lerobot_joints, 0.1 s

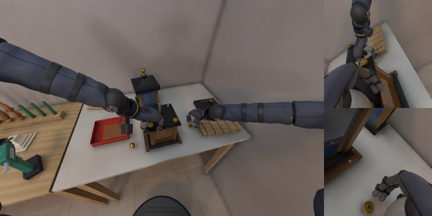R joints 96 49 -124 106 51 -32 55, 543 -191 43, 1 0 -100, 89 45 1, 37, tips 15 21 124, 24 73 126, 6 73 125, -10 40 66, -22 39 60. L joints 134 28 -142 127 100 -11 16, 401 37 183, 0 -2 -100, -37 93 -2, 31, tips 14 -24 124, 24 -70 126, 11 -71 124, -10 -41 62, -22 -40 55. Torso joints 696. Base. Head 0 45. Camera 124 -4 591, 71 0 -70, 0 -100 0
{"right_j1.pos": 96.3, "right_j2.pos": 49.2, "right_j3.pos": -124.4, "right_j4.pos": 106.3, "right_j5.pos": 50.8, "right_j6.pos": -32.2, "right_j7.pos": 55.0, "right_grip.pos": 38, "right_thumb_x.pos": 14.7, "right_thumb_y.pos": 21.0, "right_thumb_z.pos": 124.3, "right_index_x.pos": 23.8, "right_index_y.pos": 72.9, "right_index_z.pos": 125.7, "right_middle_x.pos": 6.4, "right_middle_y.pos": 72.9, "right_middle_z.pos": 125.0, "right_ring_x.pos": -9.9, "right_ring_y.pos": 40.2, "right_ring_z.pos": 65.8, "right_little_x.pos": -21.6, "right_little_y.pos": 38.8, "right_little_z.pos": 59.7, "left_j1.pos": 134.2, "left_j2.pos": 28.0, "left_j3.pos": -141.7, "left_j4.pos": 127.0, "left_j5.pos": 99.7, "left_j6.pos": -11.2, "left_j7.pos": 15.7, "left_grip.pos": 33, "left_thumb_x.pos": 14.1, "left_thumb_y.pos": -24.1, "left_thumb_z.pos": 124.1, "left_index_x.pos": 24.0, "left_index_y.pos": -69.9, "left_index_z.pos": 125.7, "left_middle_x.pos": 10.5, "left_middle_y.pos": -70.8, "left_middle_z.pos": 124.1, "left_ring_x.pos": -9.7, "left_ring_y.pos": -41.0, "left_ring_z.pos": 61.8, "left_little_x.pos": -21.7, "left_little_y.pos": -40.4, "left_little_z.pos": 55.2, "t1.pos": 695.7, "forward.pos": 0.0, "left.pos": 0.0, "turn_left.pos": 0.0, "pan.pos": 0.0, "tilt.pos": 44.8}

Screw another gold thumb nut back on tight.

{"right_j1.pos": 96.2, "right_j2.pos": 49.2, "right_j3.pos": -124.3, "right_j4.pos": 106.2, "right_j5.pos": 50.7, "right_j6.pos": -32.1, "right_j7.pos": 55.1, "right_grip.pos": 39, "right_thumb_x.pos": 14.9, "right_thumb_y.pos": 21.2, "right_thumb_z.pos": 124.3, "right_index_x.pos": 23.8, "right_index_y.pos": 72.9, "right_index_z.pos": 125.7, "right_middle_x.pos": 6.4, "right_middle_y.pos": 73.0, "right_middle_z.pos": 125.0, "right_ring_x.pos": -9.9, "right_ring_y.pos": 40.3, "right_ring_z.pos": 65.5, "right_little_x.pos": -21.6, "right_little_y.pos": 39.2, "right_little_z.pos": 59.6, "left_j1.pos": 136.4, "left_j2.pos": 25.1, "left_j3.pos": -145.2, "left_j4.pos": 127.3, "left_j5.pos": 78.3, "left_j6.pos": -10.7, "left_j7.pos": 43.6, "left_grip.pos": 16, "left_thumb_x.pos": 16.1, "left_thumb_y.pos": -38.1, "left_thumb_z.pos": 121.1, "left_index_x.pos": 23.0, "left_index_y.pos": -62.9, "left_index_z.pos": 123.7, "left_middle_x.pos": 5.5, "left_middle_y.pos": -65.8, "left_middle_z.pos": 123.1, "left_ring_x.pos": -9.7, "left_ring_y.pos": -41.0, "left_ring_z.pos": 62.7, "left_little_x.pos": -20.7, "left_little_y.pos": -39.4, "left_little_z.pos": 56.2, "t1.pos": 695.4, "forward.pos": -0.1, "left.pos": 0.0, "turn_left.pos": 0.0, "pan.pos": 0.1, "tilt.pos": 44.9}
